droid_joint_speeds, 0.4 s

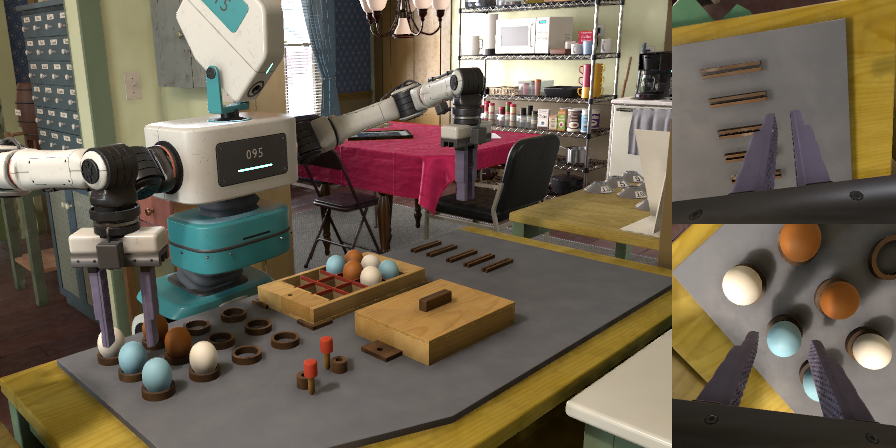R joints 131 73 -125 86 -79 95 -120, 436 -502 75, 0 0 -100, 77 64 0, 56. L joints 121 58 -105 89 106 -101 26, 471 360 138, 0 0 -100, 9 100 0, 16. Torso joints 283. Base. Camera 1308 -964 494, -66 70 -26, 73 68 -3

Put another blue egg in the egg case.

[-0.10, 0.03, -0.02, 0.04, -0.03, -0.11, 0.01, 0.71, 0.00, 0.00, 0.00, 0.00, 0.00, 0.00, 0.00, 0.88, 0.000, 0.000, 0.000, 0.000]
